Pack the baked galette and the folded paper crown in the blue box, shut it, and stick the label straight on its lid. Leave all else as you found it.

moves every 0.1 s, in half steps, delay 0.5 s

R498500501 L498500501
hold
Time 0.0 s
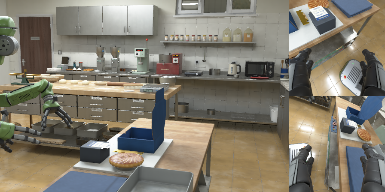C510 R379605568543559568590466473126t518426647i518574647m482574647r482426647e318563594 L384614673541576449423498436126t518574647i518426647m482426647r482574647e284584693

Le503506501
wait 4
B501501499
B504506497
R501498502 B508513493
B513522489
B519530485
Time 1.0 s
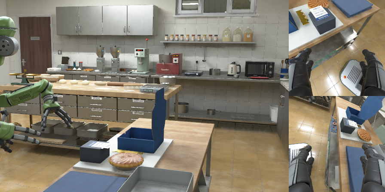C510 R379605568543559568590466473126t518426647i518574647m482574647r482426647e318564594 L384614673541576449423498436126t518574647i518426647m482426647r482574647e285585693

B524538482
L506502509 B528544478
B531549475
B534554473
B537557471
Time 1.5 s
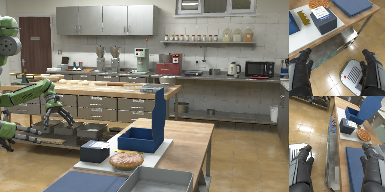C510 R380605571545559568589466471126t518426647i518574647m482574647r482426647e320564598 L387614676540576448422499438126t518574647i518426647m482426647r482574647e288585698

B539559470
B540561469
B540562468
B539561468
B538559470
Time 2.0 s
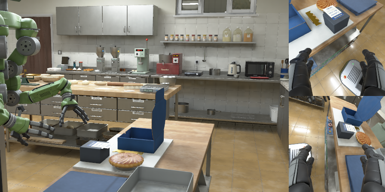C510 R389605590550559563587466463126t518426647i518574647m482574647r482426647e330564620 L405614694535576445417499445126t518574647i518426647m482426647r482574647e306585722

B536556472
B533552474
B530547476
B525540480
B522534483
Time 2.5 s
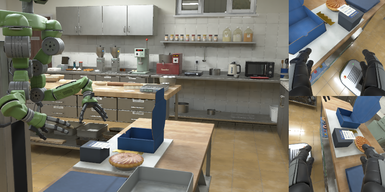C510 R400605609556559558582466455126t518426647i518574647m482574647r482426647e346564647 L427614711529576441411498454126t518574647i518426647m482426647r482574647e334585751

B516526487
B512518490
B506510495
hold
hold
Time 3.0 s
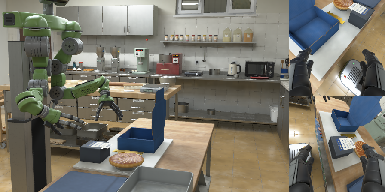C510 R413605628561559552578466447126t518426647i518574647m482574647r482426647e361564669 L450614727523576439407498462126t518574647i518426647m482426647r482574647e359585773

hold
hold
hold
hold
hold
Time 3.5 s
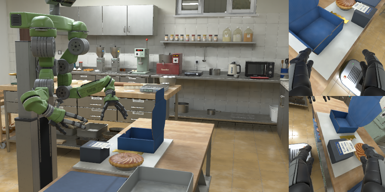C510 R417605632563559551576466445126t518426647i518574647m482574647r482426647e367564676 L455614730522576438406498465126t518574647i518426647m482426647r482574647e367585780

hold
hold
hold
Rt500498499i500502499m500502499r500498499
Rt500491495i500509495m500509495r500491495
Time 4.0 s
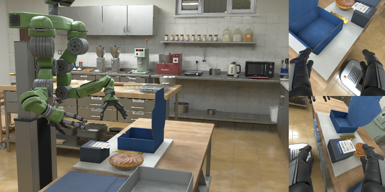C510 R416605631563559551576466445126t518426647i518574647m482574647r482426647e367564675 L455614729522576438407498465126t518574647i518426647m482426647r482574647e367585780

Rt500482488i500519489m500519489r500481489
Rt500477484i500524485m500524485r500476485
Rt500481485i500521486m500521486r500479486
Rt500490491i500512491m500512491r500488491
hold
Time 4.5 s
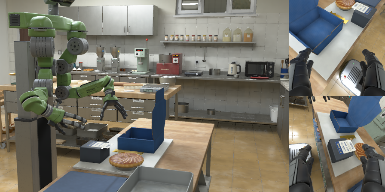C510 R416605631563559551576466445126t518425646i518575646m482575646r482425646e367564676 L454614729522576438407499465126t518574647i518426647m482426647r482574647e367585780

hold
hold
R510500498496500500500 L507496506502504495500t500494500i500506500m500506500r500494500
R523498493492498501500 L517490510506510489500t500489500i500511500m500511500r500489500
R539498485486496501500 L531482518513518478500t500489500i500512500m500512500r500488500
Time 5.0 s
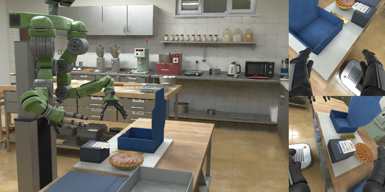C510 R416605631563559551576466445126t518399627i518601630m482601630r482399630e367564676 L455614729522576438407498465126t518574647i518426647m482426647r482574647e367585780

R555500476480496504500 L542474524519526471500t500491500i500511500m500511500r500489500
R571502472474494504500 L555468530526536462500t500493500i500511500m500511500r500489500
R581502470469494504500 L566462536532542455500t500495500i500511500m500511500r500489500
R587504470464492506500 L569460539535544454500t500495500i500511500m500511500r500489500
R590506473460490507500 L570458541538546455500t500494500i500511500m500511500r500489500
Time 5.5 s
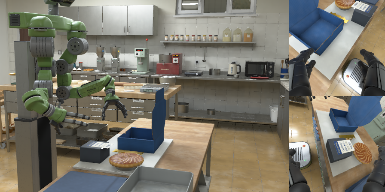C510 R419605630562561549577464447126t518399627i518602629m482602629r482398629e367565675 L457613731523576439405505469115t518566647i518435647m482435647r482566647e368585780

R593512478455488507500 L571456543539546457500t500492500i500511500m500511500r500489500
R590516484452486508500 L570456541539546457500t500491500i500512500m500512500r500488500
R589522486449484512500 L570458541540548459500t500491500i500512500m500512500r500488500
R586524490448482514500 L570458541542548460500t500491500i500512500m500512500r500488500
R583526493448482516500 L570458541545546463500t500492500i500512500m500512500r500488500
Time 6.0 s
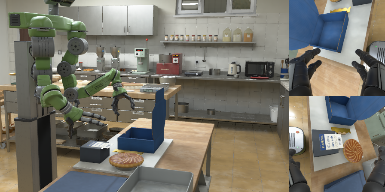C510 R436606623556573538582458461126t518399627i518602629m482602629r482398629e371572669 L471605738532579448408539503091t518556647i518449647m482449647r482551647e381588777

R580526494451482517500 L566458541544544465500t500490500i500511500m500511500r500489500
R571524495456484515500 L557464536539540469500t500488500i500506500m500506500r500494500
R559520496465486514500 L548468528533532474500t500488500i500504500m500504500r500496500
R542514496474490510500 L533478519525522482500t500497499i500505499m500505499r500495499
R527508498481494507500 L519484514517514489500t500489497i500518494m500518494r500482494
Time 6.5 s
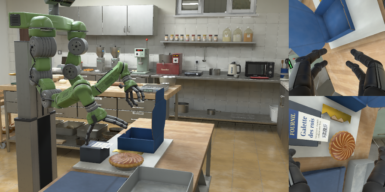C510 R462613617542590509591458495126t518399627i518602629m482602629r482398629e381576664 L492593749544581461445559560057t518541647i518468647m482468647r482532647e400588776

R511504500 L507492508509508494500t500495500i500499500m500499500r500501500
R500500500496498500500 Lt500492499i500507498m500507498r500493498
R496500500 Lt500501502i500491503m500491503r500509503
hold
Lt500502501
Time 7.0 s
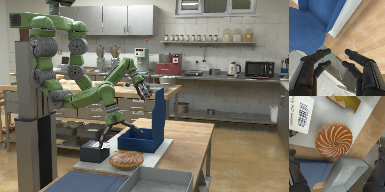C510 R477618614530594485595473517126t518399627i518602629m482602629r482398629e394576663 L506586757552580471479546586033t518528646i518479646m482479646r482521646e414586776

L498498501
R498498501
hold
hold
R498504501502500506500
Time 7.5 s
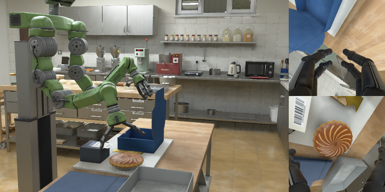C510 R478619614530594483594474519126t518399627i518602629m482602629r482398629e395576664 L506585757553580471481544588028t518523647i518479647m482479647r482521647e415585776

R502512499506500510500
R507524497509502518500
R510534494514502525500
R512542493515500528500
R512544493515500528500
R509544494514500525500
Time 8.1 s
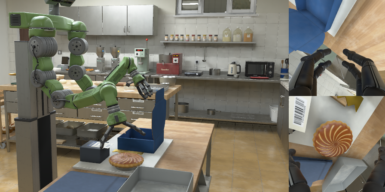C510 R478619614529594483595475519126t518399627i518602629m482602629r482398629e395576663 L506585757553580471481544588029t518523647i518478647m482478647r482522647e415585776

R506542498509500518500
R500540500
R498536501501500502500 L496498501
R496528501
R498516501
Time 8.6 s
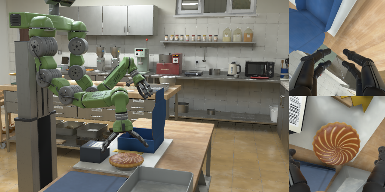C510 R480629613508600495598493517126t518399627i518602629m482602629r482398629e409568655 L507585757553580471481544588029t518523647i518478647m482478647r482522647e415585776

R497508503
hold
hold
R498498501
Rt500503502i500497502m500497502r500503502
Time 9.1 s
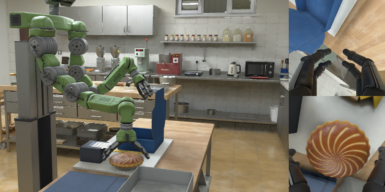C510 R481639612499600500599501516126t518399627i518602629m482602629r482398629e416564651 L506585757553580471481544588029t518523647i518478647m482478647r482522647e415585776

Rt500505504i500494503m500494503r500506503
Rt500505504i500494503m500494503r500506503
Rt500505504i500494503m500494503r500506503
Rt500504504i500495503m500495503r500505503
Rt500504504i500494504m500494504r500506504
Rt500504503i500495504m500495504r500505504
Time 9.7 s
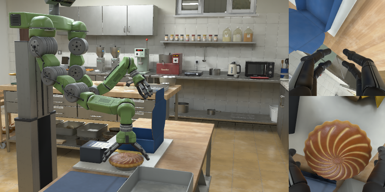C510 R481640612499600500599501516126t518400627i518601629m482601629r482399629e416565652 L506585757553580471481544588029t518523647i518478647m482478647r482522647e415585776

Rt500505504i500495504m500495504r500505504
Rt500505504i500501500m500501500r500505504
Rt500504503i500501499m500501499r500505504
Rt500505504r500501501
Rt500505503r500500499
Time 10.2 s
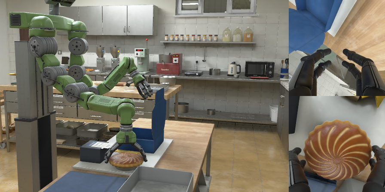C510 R481640612499600500599501516126t518408635i518590636m482590636r482410636e416565652 L506585757553580471481544588029t518523647i518478647m482478647r482522647e415585776

Rt500505503r500500499
Rt500502500i500494503m500494503r500509504
Rt500506503i500487507m500487507r500515508
Rt500510504i500481509m500481509r500521509
Rt500511504
